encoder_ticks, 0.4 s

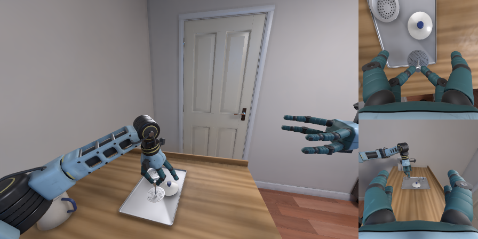R joints 55 47 8 77 -60 97 -136, 498 -325 361, 29 95 -7, 95 -28 11, 112, tips 19 -66 131, 19 66 131, -19 66 131, -19 -66 131. L joints 93 29 -72 86 -96 100 -52, 544 102 149, 18 -6 -98, -31 -95 0, 112, tips 19 71 129, 19 -65 131, -19 -13 132, -19 12 132. Torso joints 635. Base. Head 2 17. Camera 148 2 502, 96 4 -29, 4 -100 0
2678,2581,2138,2929,1362,3151,497,112,19,-66,131,19,66,131,-19,66,131,-19,-66,131,3107,2375,1225,3022,958,3189,1455,112,19,71,129,19,-65,131,-19,-13,132,-19,12,132,635,0,0,2048,2073,2238

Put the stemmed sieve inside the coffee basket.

2677,2581,2138,2931,1362,3150,498,112,19,-66,131,19,66,131,-19,66,131,-19,-66,131,3154,2440,1241,3030,996,3238,1455,112,19,71,130,19,-65,131,-19,1,126,-19,-2,126,635,0,0,2048,2073,2238
